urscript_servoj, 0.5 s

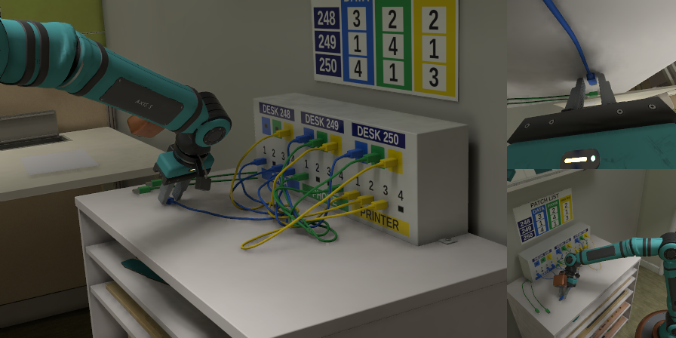R joints -11 12 103 43 62 -95, 744 267 18, 4 62 -78, -100 7 0, 25. Camera -194 -963 436, 67 70 -24, 71 -70 -6
servoj([-0.1877, 0.2038, 1.7958, 0.7561, 1.0806, -1.6634])
rq_move(196)

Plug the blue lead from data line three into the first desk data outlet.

servoj([-0.1882, 0.2044, 1.7960, 0.7554, 1.0803, -1.6626])
rq_move(254)
